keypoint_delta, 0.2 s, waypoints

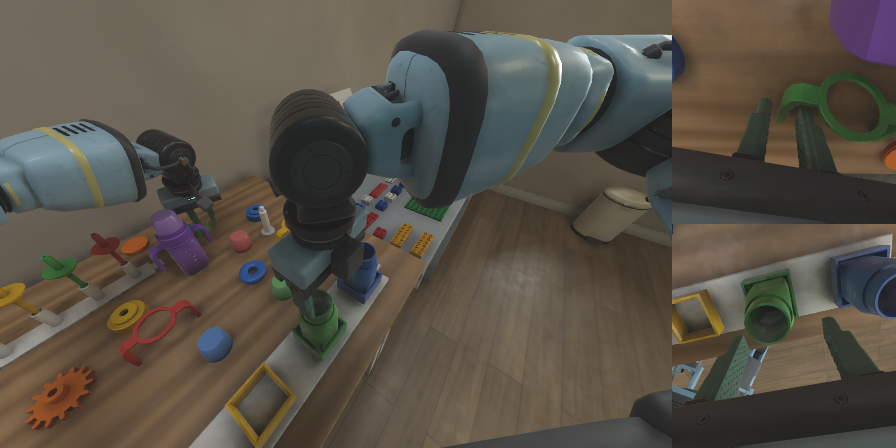R -14 284 171, 1 100 2, 61 -2 79, 70. L -342 395 437, -10 98 16, -81 1 -58, 24. Base. Head -7 43. Camera 1290, 0 68 73, 100 0 0

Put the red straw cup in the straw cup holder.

R500500500 L499505501 B500500500
